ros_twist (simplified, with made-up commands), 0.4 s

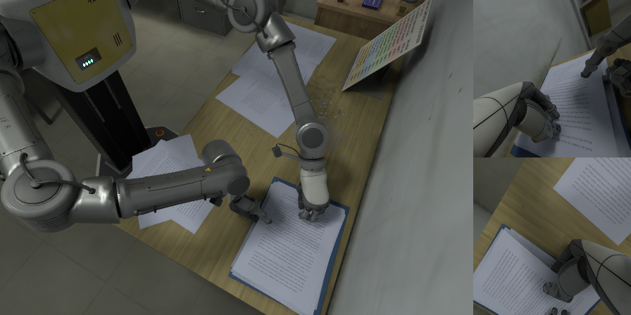R 748 -83 44, 89 9 -45, -44 -5 -90, 4, tips 16 36 134, 17 65 135, 7 47 80, -11 43 71. L 822 16 24, 4 -4 -100, -71 70 -6, 8, tips 16 -38 135, 26 -63 135, 7 -63 135, -11 -44 71. Base. Camera 829 -322 761, -30 43 -85, 82 57 0

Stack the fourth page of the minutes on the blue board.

right_twist: {linear: {x: 0.000, y: 0.000, z: 0.012}, angular: {x: -0.06, y: 0.66, z: 0.00}}
right_gripper: {position: 0.011}
right_thumb: {thumb_x: -0.002, thumb_y: -0.011, thumb_z: 0.000}
right_index: {index_x: -0.002, index_y: 0.013, index_z: 0.000}
right_middle: {middle_x: 0.000, middle_y: 0.000, middle_z: 0.000}
right_ring: {ring_x: 0.000, ring_y: 0.000, ring_z: 0.000}
left_twist: {linear: {x: 0.000, y: 0.000, z: 0.000}, angular: {x: 0.00, y: 0.00, z: 0.00}}
left_gripper: {position: 0.009}
left_thumb: {thumb_x: 0.001, thumb_y: -0.002, thumb_z: -0.002}
left_index: {index_x: 0.000, index_y: 0.000, index_z: 0.000}
left_middle: {middle_x: 0.000, middle_y: 0.000, middle_z: 0.000}
left_ring: {ring_x: 0.000, ring_y: 0.000, ring_z: 0.000}
cmd_vel: {linear: {x: 0.000, y: 0.000}, angular: {z: 0.000}}
